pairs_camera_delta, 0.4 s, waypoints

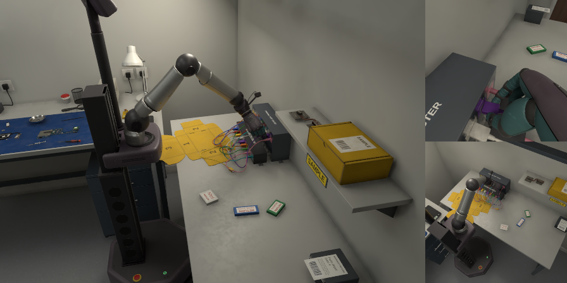R 267 -36 1624, 53 64 57, 23 53 -81, 5, tips 14 34 124, 15 62 125, 6 45 63, -10 43 56, -22 42 51. Base. Camera 1819, -4 -85 -53

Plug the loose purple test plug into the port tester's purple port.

position x=+3 y=+1 z=+4 rotation rx=+1.4 ry=+3.0 rz=-4.9 grip=-5 thumb thumb_x=+5 thumb_y=+31 thumb_z=-14 index index_x=+6 index_y=-31 index_z=-14 middle middle_x=+0 middle_y=+0 middle_z=+1 ring ring_x=+0 ring_y=+0 ring_z=+0 little little_x=+0 little_y=+0 little_z=+0 | base forward=+0 left=+0 turn_left=+0.0
